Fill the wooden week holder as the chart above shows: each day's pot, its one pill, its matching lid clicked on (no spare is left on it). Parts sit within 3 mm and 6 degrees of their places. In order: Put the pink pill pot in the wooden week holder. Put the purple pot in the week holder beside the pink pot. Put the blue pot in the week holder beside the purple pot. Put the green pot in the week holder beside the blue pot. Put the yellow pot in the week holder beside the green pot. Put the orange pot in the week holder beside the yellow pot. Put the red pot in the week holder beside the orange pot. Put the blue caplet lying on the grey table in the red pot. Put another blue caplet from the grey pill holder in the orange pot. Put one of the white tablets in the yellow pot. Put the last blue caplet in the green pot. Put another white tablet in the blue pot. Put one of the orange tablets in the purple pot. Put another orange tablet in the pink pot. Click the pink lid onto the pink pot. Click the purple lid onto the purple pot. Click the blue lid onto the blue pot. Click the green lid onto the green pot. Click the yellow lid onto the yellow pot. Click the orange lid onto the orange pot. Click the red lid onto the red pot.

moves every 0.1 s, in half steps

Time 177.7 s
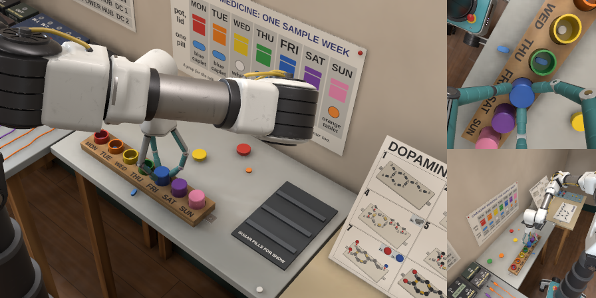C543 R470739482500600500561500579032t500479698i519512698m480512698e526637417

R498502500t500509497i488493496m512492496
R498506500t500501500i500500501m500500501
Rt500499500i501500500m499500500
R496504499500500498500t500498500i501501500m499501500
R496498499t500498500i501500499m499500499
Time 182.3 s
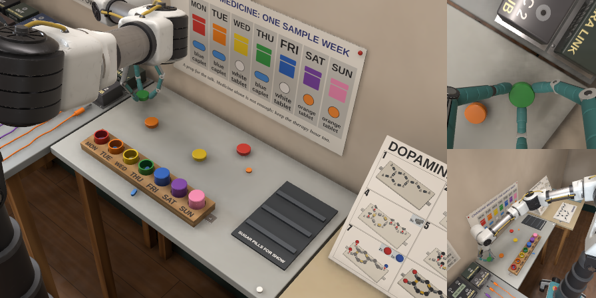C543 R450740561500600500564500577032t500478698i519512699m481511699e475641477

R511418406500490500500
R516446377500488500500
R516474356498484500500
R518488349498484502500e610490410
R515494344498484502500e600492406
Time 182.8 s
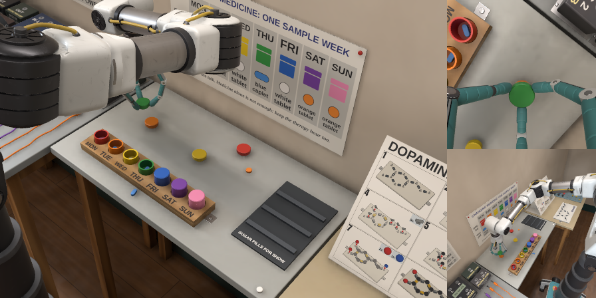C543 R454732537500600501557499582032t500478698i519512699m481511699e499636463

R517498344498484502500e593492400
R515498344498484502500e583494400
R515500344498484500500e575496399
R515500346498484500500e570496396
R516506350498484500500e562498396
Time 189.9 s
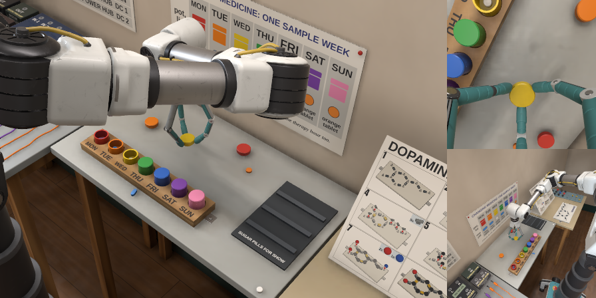C543 R482733506500600501565499576032t500479698i520512698m481511698e524633429

R356486473
R353498471
R357506471
R380522476
R409534484e467536534
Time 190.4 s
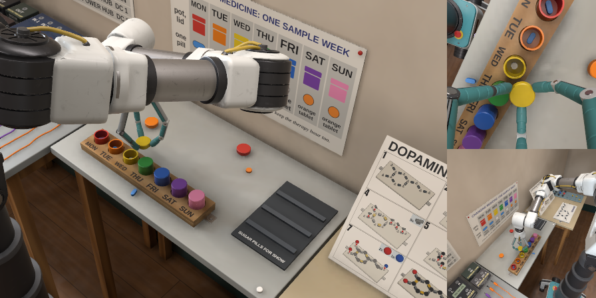C543 R455733501500600501565499576032t500479698i520512698m481511698e518638438

R447542489
R473540495
R489534496
R496524499
R498518500i476484490m524488491
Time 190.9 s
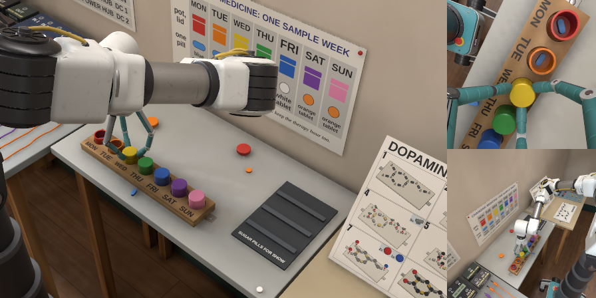C543 R449740500500600501565499576032t500478698i520512698m481511698e514643441

R498516500
R498516500
hold
R498506500
R498498500t500518494i477486491m523487491
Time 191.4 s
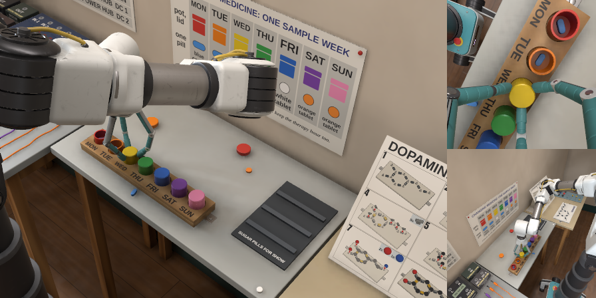C543 R449740500500600501565499576032t500478698i519512698m481511698e514644441

R498492500
R496488499
hold
hold
hold
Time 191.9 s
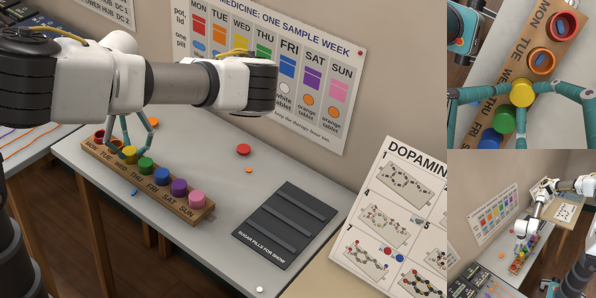C543 R449739500500600501565499576032t500478698i519512698m481511698e514643441

R498496500
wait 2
R498502500t500509497i488492496m512493496
R498506500t500501500i500500501m500500501
Rt500499500i501500500m499501500
Rt500499500i501501500m499501500
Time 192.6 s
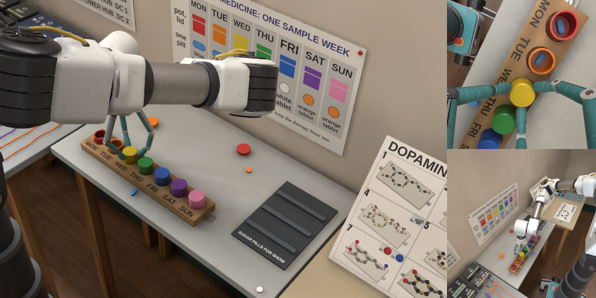C543 R449740500500600501565499576035t500477698i521513699m479512699e514643441

R496498499t500498500i501501499m499501499
R498492500t500498500i502501500m498501500
R497474504t500491500i507504500m493504500
R502456513t500491501i507503501m493504501
R507450544e499466524
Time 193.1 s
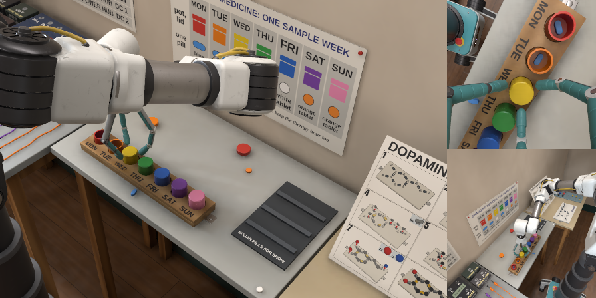C543 R449737501500600501565499576050t500468699i527517699m473515699e514642441

R516456581m497502501e487464542
R524472613e474470558
R527484628t500499500i501500500e465478562
R529494632
R529500632
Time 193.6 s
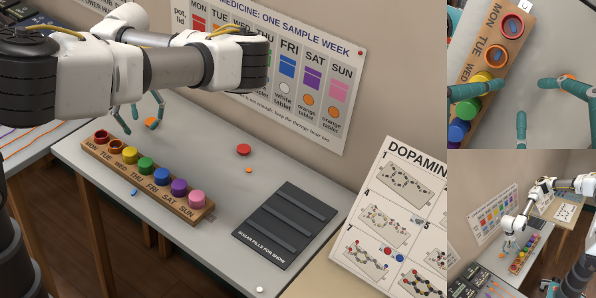C543 R454732521500600500565500576055t500466699i529517699m471517700e510637451

R526522624
R522546606
R514562572
R507566538
R504548513
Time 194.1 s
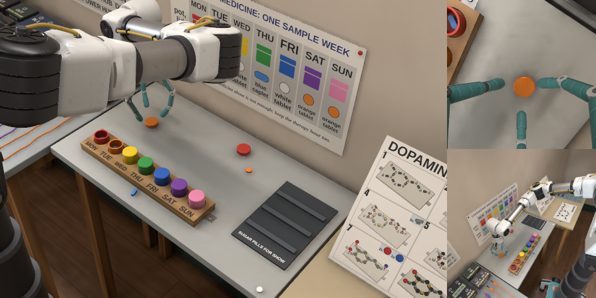C543 R458740540500600500565500576056t500466699i530517699m471517700e499641461

R500528502
hold
hold
hold
hold
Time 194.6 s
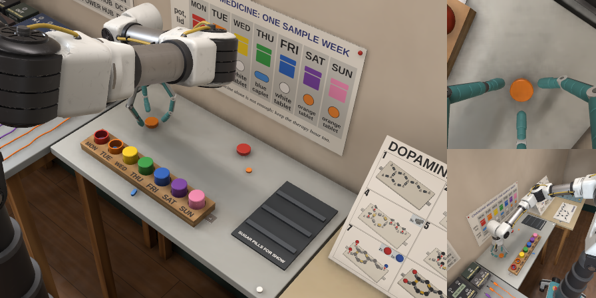C543 R458744540500600501565499576056t500466699i530517699m471517700e497643461

R498514500t500505500i495498500m505497500e493504507
R498528500498498500500t500511500i491495500m510494500e486508507
R498530502t500512500i490494500m511494500
Rt500506500i495497500m504497500
R496508499500500500500t500505499i493496498m507496498
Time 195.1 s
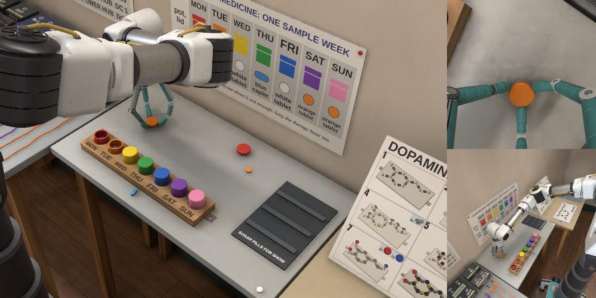C543 R458748540500600500564500577036t500476700i521512699m479512700e496644462

Rt500512496i484491495m517490494
Rt500520493i476486490m526485489
Ri476486490m526484489
Ri476486491
Rm525484490
R498498500
hold
R498494500
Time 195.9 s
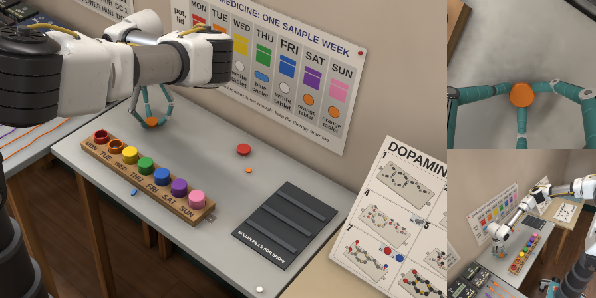C543 R458749540500600500565500576032t500478698i519511698m481512699e496644462

R498474500
R496448497500498500500
R493426493500490500500
R487418483500478500500
R484428476500466500500e530458492
